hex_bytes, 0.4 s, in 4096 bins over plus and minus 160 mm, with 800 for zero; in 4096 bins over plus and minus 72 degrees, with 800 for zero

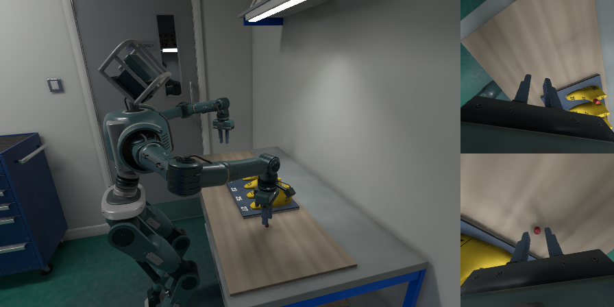R 111 535 761, 0 100 0, -47 0 -88, 31. L -49 434 1356, 0 100 0, 89 0 -45, 26. Base. Camera 579, -1 35 94, 100 4 0

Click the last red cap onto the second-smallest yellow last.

8028028E27FE7FD801FD8800800800800800800C3B800800800
